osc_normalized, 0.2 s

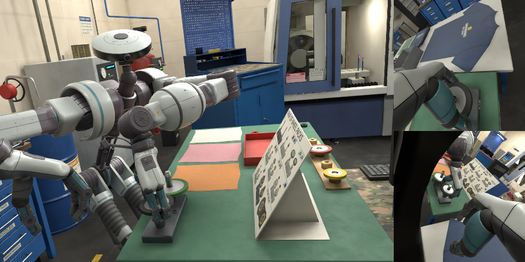R 583 -656 226, 0 -1 -100, 32 95 -1, 58, tips 21 18 154, 30 97 155, 6 97 155. L 564 -365 92, -16 17 -97, -86 46 22, 76, tips 21 -4 154, 30 -102 155, 6 -99 154. Base. Camera 1184 -946 546, -57 77 -28, 82 57 -11

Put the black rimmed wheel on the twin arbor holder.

[0.000, 0.000, 0.000, 0.000, 0.000, 0.000, 0.01, 0.000, 0.000, 0.000, 0.000, 0.000, 0.000, 0.000, 0.000, 0.000, 0.002, -0.001, -0.032, 0.000, 0.000, 0.000, -0.02, 0.000, 0.000, 0.000, 0.000, 0.000, 0.000, 0.000, 0.000, 0.000, 0.000, 0.000, 0.000]
